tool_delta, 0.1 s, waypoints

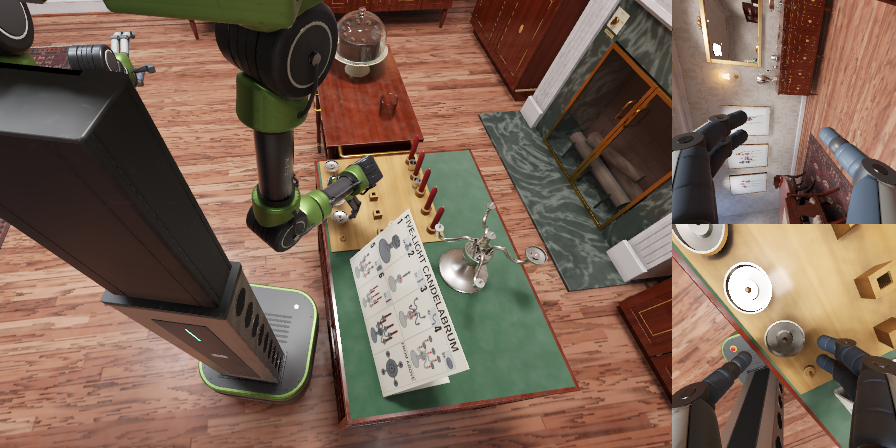R 37 962 663, 0 100 -1, 93 0 -37, 71, tips 0 -44 145, 12 44 146, -12 43 146. L -560 585 926, -12 18 98, 2 98 -18, 80, tips 0 49 146, 12 -48 147, -12 -48 147. Base. Camera 1817, 2 85 53, 100 -2 0

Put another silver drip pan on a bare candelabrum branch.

R500499509500500499501t500500500i500500500m500500500 L500500500499500501501t500500500i500500500m500500500 B500500500
